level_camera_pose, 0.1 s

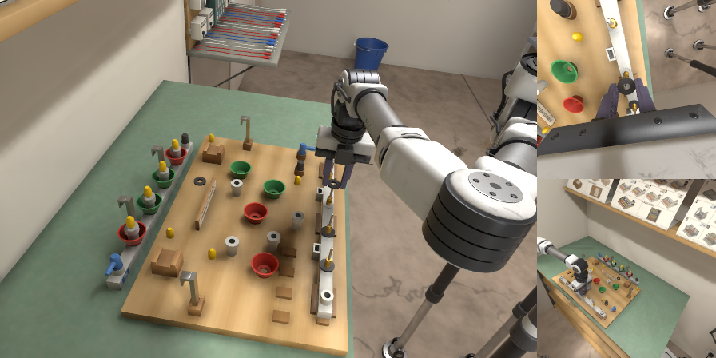R 193 534 647, 0 100 0, 99 0 -14, 29. Base. Camera 652, 6 64 77, 100 -9 0
R548633412500600500599500486029 B500500500

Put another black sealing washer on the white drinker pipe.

R548640412500600500599500486018
